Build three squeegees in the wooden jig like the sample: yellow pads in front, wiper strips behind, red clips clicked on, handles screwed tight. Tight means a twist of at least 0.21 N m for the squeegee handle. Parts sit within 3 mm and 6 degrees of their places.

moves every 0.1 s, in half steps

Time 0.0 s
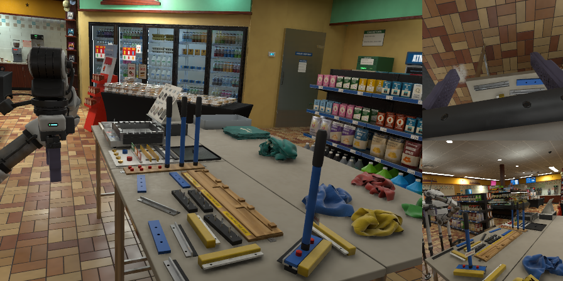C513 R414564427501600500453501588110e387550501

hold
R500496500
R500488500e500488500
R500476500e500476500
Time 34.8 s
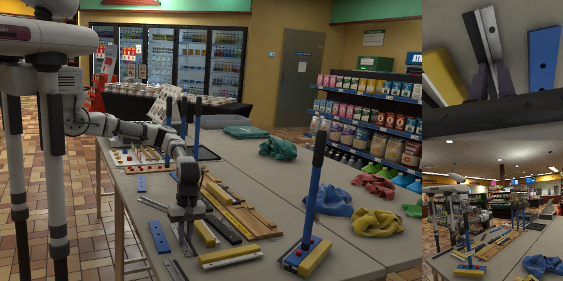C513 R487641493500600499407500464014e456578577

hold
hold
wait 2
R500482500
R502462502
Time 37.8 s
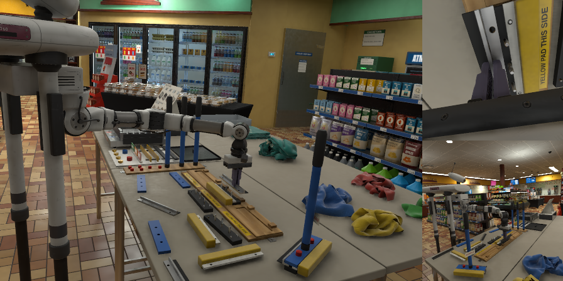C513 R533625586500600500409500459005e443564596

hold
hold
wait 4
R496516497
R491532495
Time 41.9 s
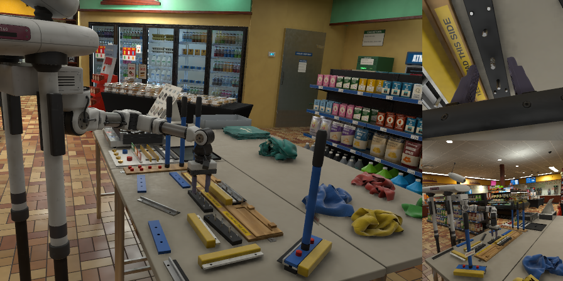C513 R496632575500600500408500461045e415571613

R498552500
R500536500500500500500
R500520500
hold
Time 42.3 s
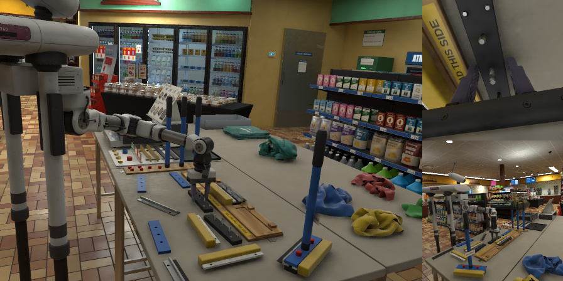C513 R496641575500600500408500461045e415575612

hold
R500498500500500500460
R500500500500500500460
R500500500500500500460
hold
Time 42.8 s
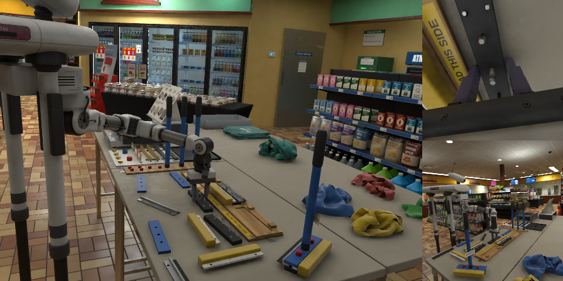C513 R496641576500600500408500461038e414575612

R500500500500500500460
hold
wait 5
R500482500
R502462502
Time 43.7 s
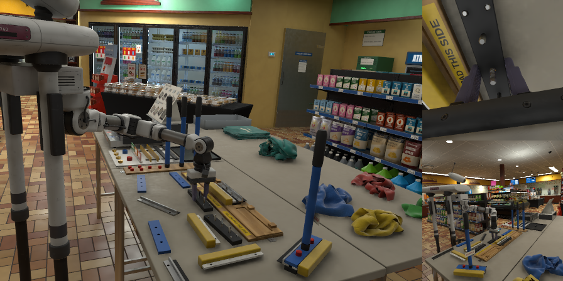C513 R496639576500600500408500461037e414574612

R503440508
R501432518
R503432545
R506442572
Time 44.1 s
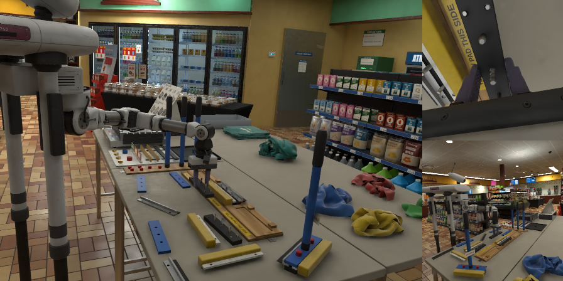C513 R496625582500600500408500461037e413567614

R508460594
R509478604500498500500e483488508
R510492609e483498506
R508500608500498500500
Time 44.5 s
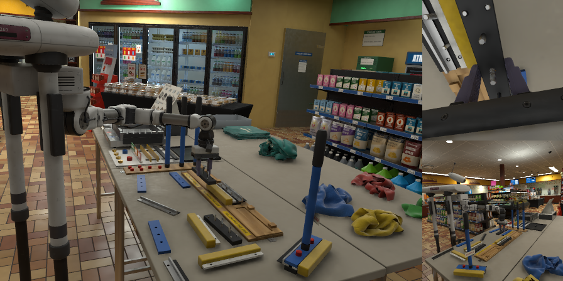C513 R498621603500600499408499460037e410564616

R508502608
R508502608
R508506608
R509512606502498500500
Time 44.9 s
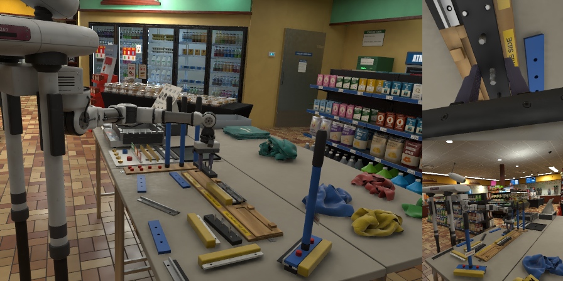C513 R499622625500600499408499460037e410563616

R508524594
R507534576
R503540549
R502538525
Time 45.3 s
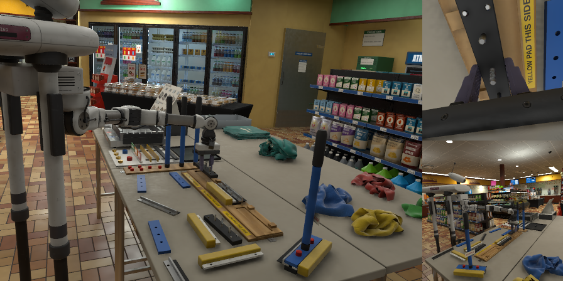C513 R500629639500600499409499459037e414565614

R503526508
R502510502
hold
hold
R500512500
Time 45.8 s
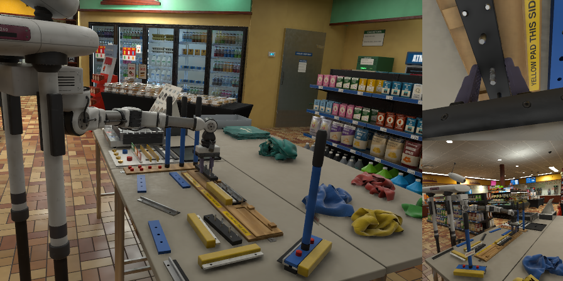C513 R501631639500600500409500459037e415567613

R500526500498500500500
R498530500
R500522500
R500516500
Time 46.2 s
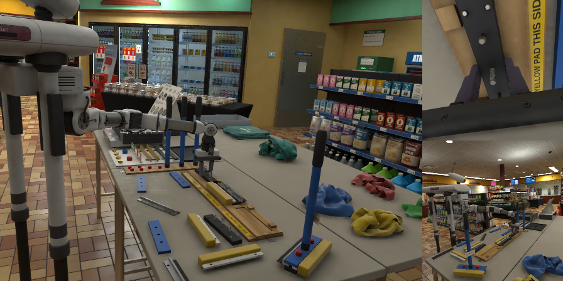C513 R500636640500600499409499459037e415569613

R500514498
R500510500
hold
hold
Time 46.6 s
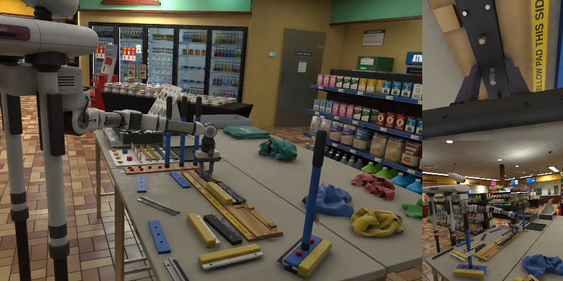C513 R501637640500600500409500459037e416570613

R500502500500500502510
R500500500
hold
R500498500
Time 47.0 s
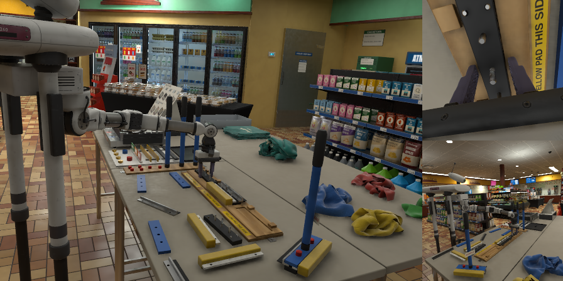C513 R501637640499600499409499459047e416569613

hold
R500496500
R500480500
R498460500
R486444496
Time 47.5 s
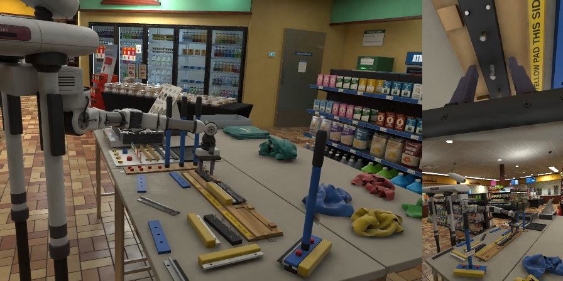C513 R501633640499600500409499459047e415567613

R471440492498502498500
R440450481498504498500
R413466471500508500500e399496526
R394484464500508500500
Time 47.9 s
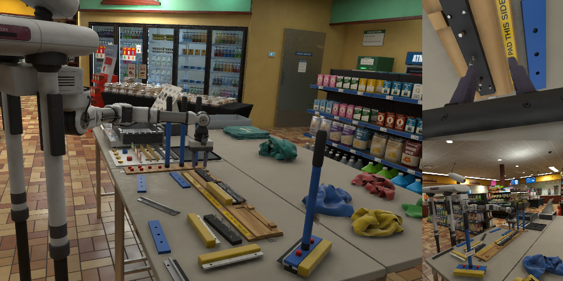C513 R489623636500600500408500462047e402564618

R390492464498508500500
R386498463498508500500
R386500461498510502500
R386500461498510502500
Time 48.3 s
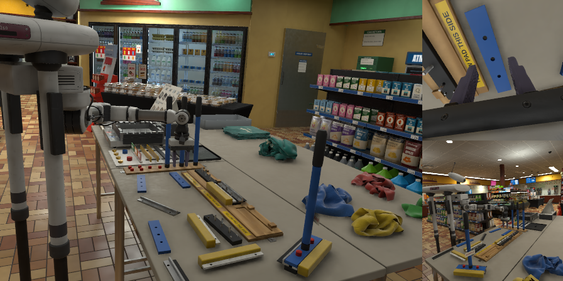C513 R467622628501600500405501467047e377564619

R388500461498508500500
R388500461500508500500
R388502461500508500500e389504469
R396506464498508502500e398508465
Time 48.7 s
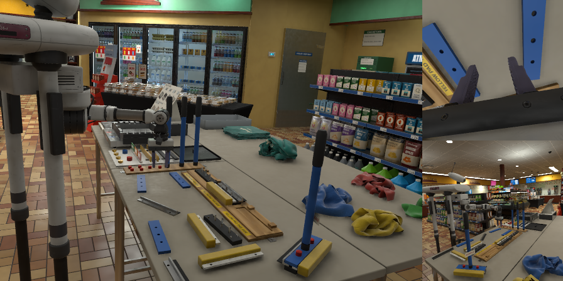C513 R444622620501600501404501473047e354564615

R405510470498508502500e409508462
R429514477e430504467
R452520483500504500500e455508475
R477516491e480506487
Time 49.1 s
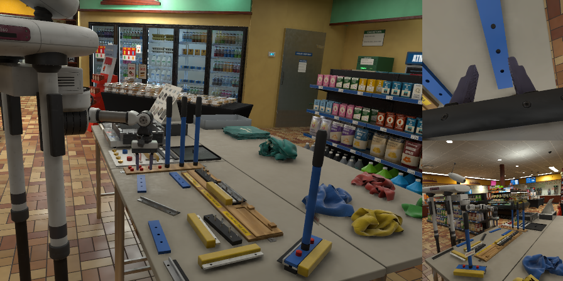C513 R429625615501600500403501477047e339566608

R490508497e495502495
Re500504498
hold
hold
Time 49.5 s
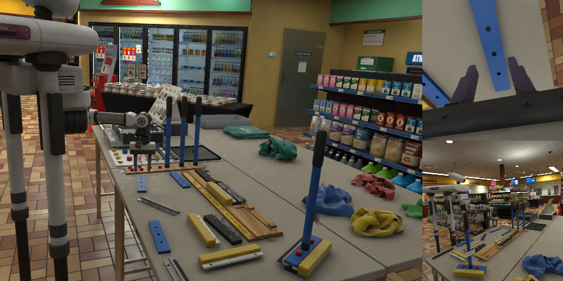C513 R428626614500600500403500477047e338567607

hold
hold
R498518502
R496536501
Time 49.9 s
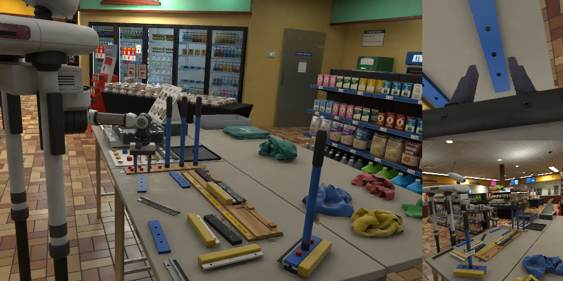C513 R427629615500600500403500477047e338567607

R496554501
R498560502500502500500
R500552500
R500538500
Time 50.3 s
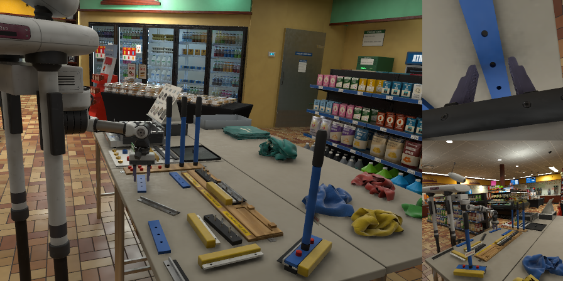C513 R427639615500600500402500478047e338572606

R500520500
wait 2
R500500500500500500460
R500500500500500500460
R500500500500500500460
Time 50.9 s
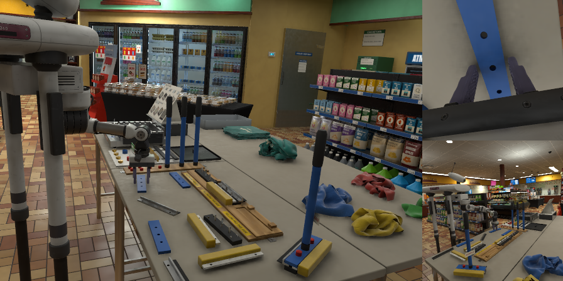C513 R427641615500600500402500478046e338573606

hold
R500500500500500500490
R500498500500500500490
R500498500500500500490
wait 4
R500480500
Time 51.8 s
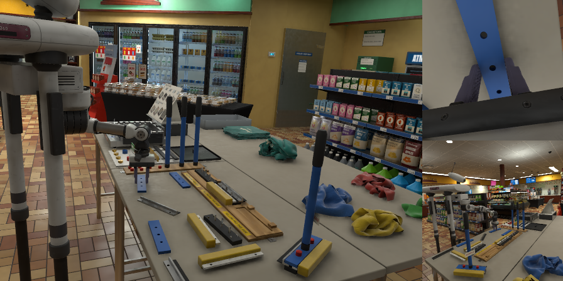C513 R427641615500600500402500478037e338573606

R502460500
R510436498e505478509
R523426493500498500500
R555430486500496500500
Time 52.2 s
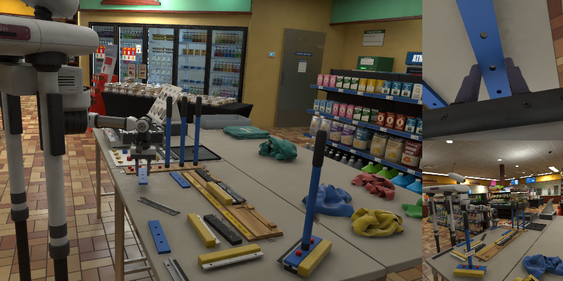C513 R429630614500600500403500478037e339569608

R582444478500494502500
R601466471500494502500
R610484470500494500500
R612494468500494500500
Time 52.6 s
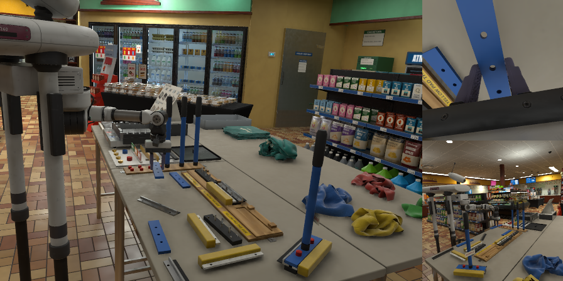C513 R448622609499600500404499474037e359565616

R612498468500494500500
R612500468500494498500e620508512
R614502468500492498500
R614502468500492498500
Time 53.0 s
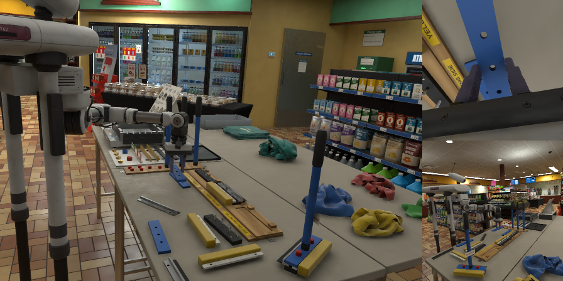C513 R471621603499600499405499469037e384566619

R612502468502494498500
R612500468502494498500
R612500468502494500500
R614500470500494500500
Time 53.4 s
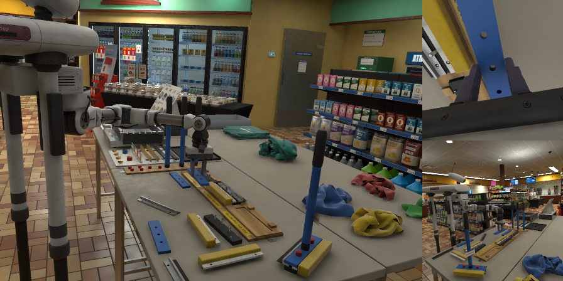C513 R494621596499600500406499465037e407565616

R612502470500494498500
R605502471500494498500
R595504474502494498500
R574506481
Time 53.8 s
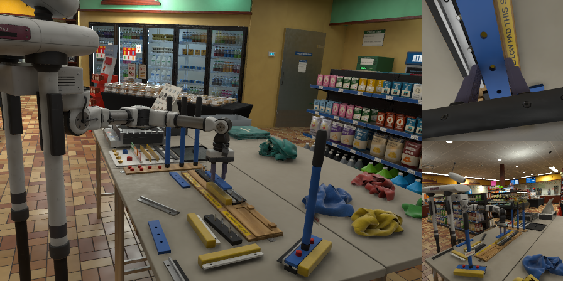C513 R516622590499600499408499461037e428564607

R552508488500496498500
R529506496
hold
hold
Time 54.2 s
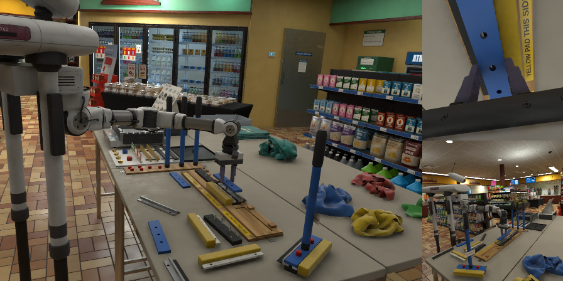C513 R524623588500600499409500459037e435564603

hold
hold
R500514500e505516497
R502528500
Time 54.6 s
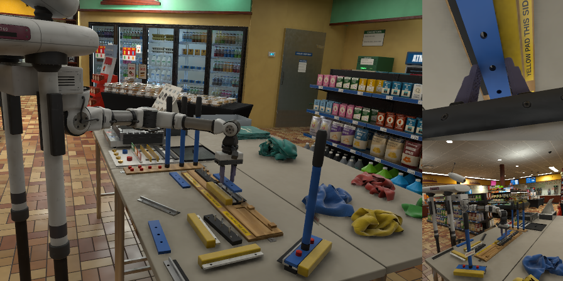C513 R523623588500600499409500459037e435565603

R500534498
R500528500
R500522500
R500516500500502500500
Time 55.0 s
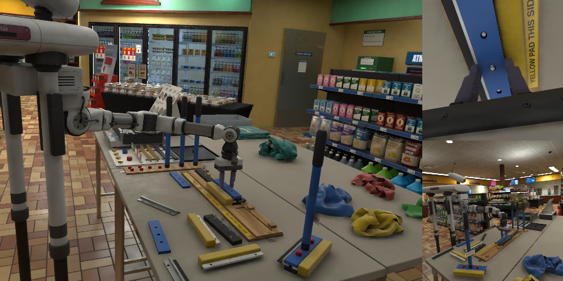C513 R524630588500600499409500459037e435568603

R500510500
hold
hold
R500502500500500500510
R500500500
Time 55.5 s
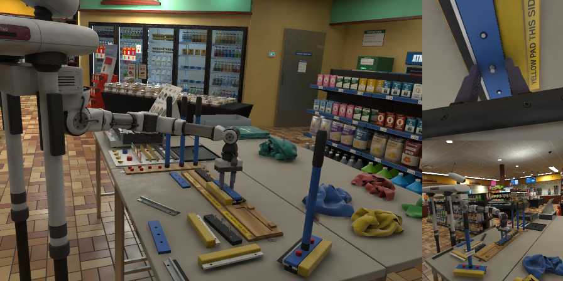C513 R524631588500600499408500460037e435569602

hold
hold
hold
R500496500
R500482498
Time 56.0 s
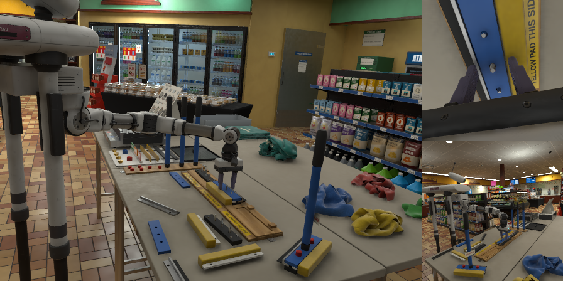C513 R524630588500600499408500460047e435568602

R499466490
R496462461500498500500
R492468428500496500500
R490482402502496500500
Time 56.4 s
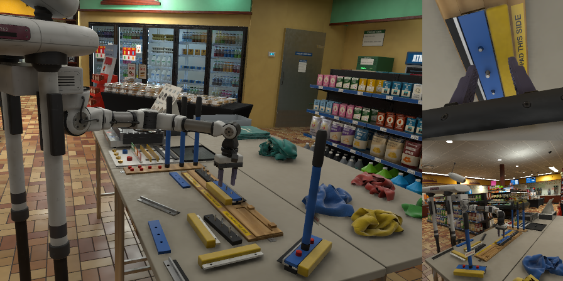C513 R523623578500600499409500458047e436565602

R490490391502496500500
R489496385500496500500
R488498387500494500500
R489500385
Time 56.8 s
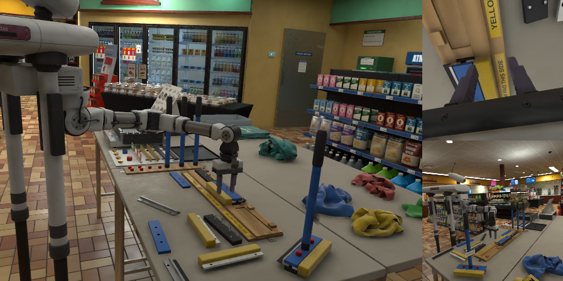C513 R520623555500600500411500455047e441565599

R489500385500496500500
R489502385500496500500e540512459
R488502387500494500500
R489506395
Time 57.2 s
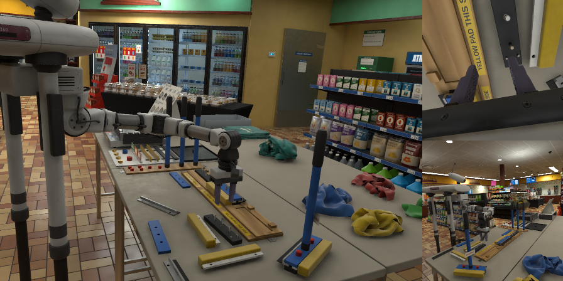C513 R518623532500600501412500452047e449567591

R491510408500496500500
R492516428
R495520451
R498514475
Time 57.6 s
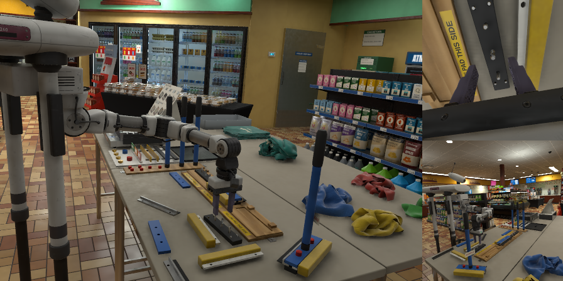C513 R517626519500600501413500451047e455568583

hold
hold
hold
R500518500498498500500
R500536500
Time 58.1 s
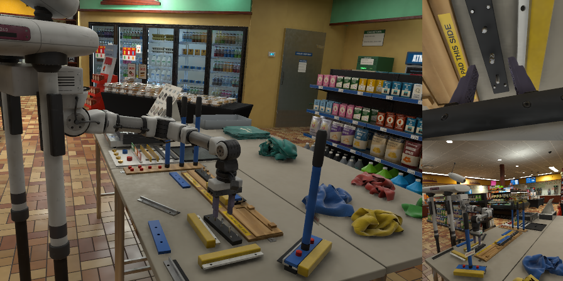C513 R517629518500600500413500450047e455569583

R500552500
R502556498
R500550498
R500536500
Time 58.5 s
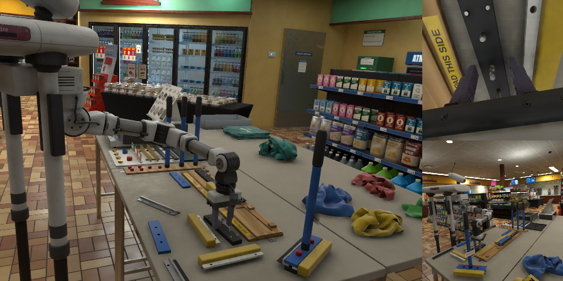C513 R517639518500600500413500450047e454574582

R500518500
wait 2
R500500500500500500460
R500500500500500500460
R500500500500500500460
